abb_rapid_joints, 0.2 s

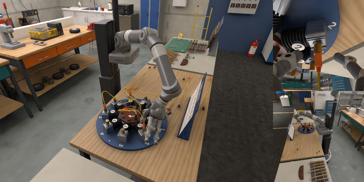R joints 40 69 -19 55 -36 74 1, 416 -630 955, -43 -30 -85, 49 -87 6, 67, tips 0 -46 173, 30 120 161, 0 44 175, -30 124 157. Torso joints 869. Base. Camera 571 -1275 1644, -25 79 -56, 96 29 0
MoveAbsJ [40.4,68.8,-18.7,54.9,-36.5,73.9,1.0], vmax, fine, tool0;
g_MoveTo 67.1;
Set_thumb [0.0,-46.1,172.8];
Set_index [30.3,120.0,161.1];
Set_middle [0.0,44.3,175.3];
Set_ring [-30.3,124.2,157.1];
Set_torso [869.3];
Set_base [0.0,0.0,0.0];

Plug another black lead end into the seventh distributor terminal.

MoveAbsJ [39.7,67.9,-18.8,55.6,-36.6,74.4,1.0], vmax, fine, tool0;
g_MoveTo 66.8;
Set_thumb [0.0,-46.0,172.2];
Set_index [30.3,123.7,157.6];
Set_middle [0.0,43.8,175.0];
Set_ring [-30.3,124.4,156.9];
